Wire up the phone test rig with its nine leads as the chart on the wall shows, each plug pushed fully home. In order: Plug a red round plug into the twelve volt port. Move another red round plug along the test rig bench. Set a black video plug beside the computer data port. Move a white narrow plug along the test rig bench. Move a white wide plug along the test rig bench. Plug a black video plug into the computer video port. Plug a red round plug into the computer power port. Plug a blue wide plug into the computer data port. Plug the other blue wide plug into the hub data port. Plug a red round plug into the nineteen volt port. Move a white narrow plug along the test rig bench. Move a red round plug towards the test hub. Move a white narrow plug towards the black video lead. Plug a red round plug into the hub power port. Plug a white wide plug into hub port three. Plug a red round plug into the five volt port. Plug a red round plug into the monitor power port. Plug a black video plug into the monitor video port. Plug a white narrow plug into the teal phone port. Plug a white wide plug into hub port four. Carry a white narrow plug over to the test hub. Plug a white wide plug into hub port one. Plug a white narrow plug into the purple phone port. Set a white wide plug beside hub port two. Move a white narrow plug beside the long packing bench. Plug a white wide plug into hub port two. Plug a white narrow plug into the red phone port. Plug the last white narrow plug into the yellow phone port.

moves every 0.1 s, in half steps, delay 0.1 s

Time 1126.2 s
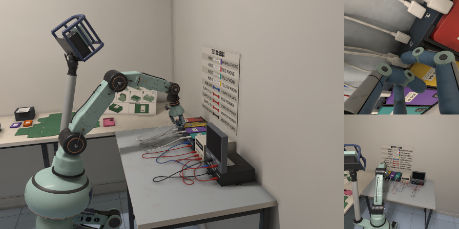C517 R512658697518598508597481518020t500528602i512500633m487501633e430576648

R503498502
hold
R503500500
hold
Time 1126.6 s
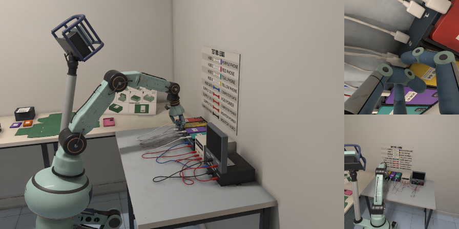C517 R512658697518598508597481518020t500528602i512500633m487502633e430576648

R503502500
hold
R503502502
R503502502
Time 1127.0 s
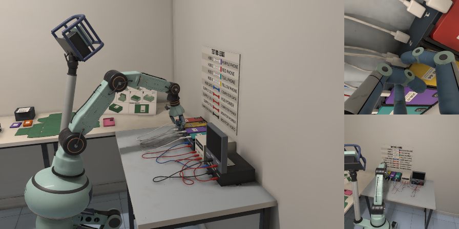C517 R512658697518598508597481518020t500528602i512500633m487502633e430576648

R503504502
R502502504
hold
R502500504
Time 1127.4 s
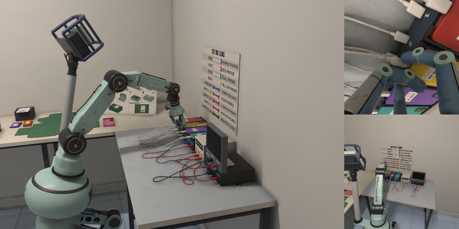C517 R512658697518598508597481517020t500528602i512500633m487501633e430576648

hold
R503500502
R504500501
hold
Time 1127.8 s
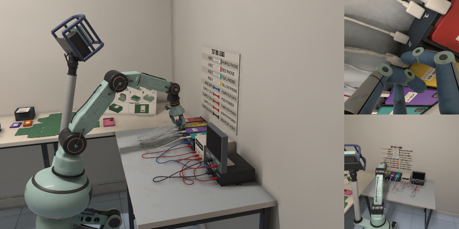C517 R512658697518598508597481517020t500528602i512500633m487501633e430576648

hold
hold
R504498501
hold
R504498501
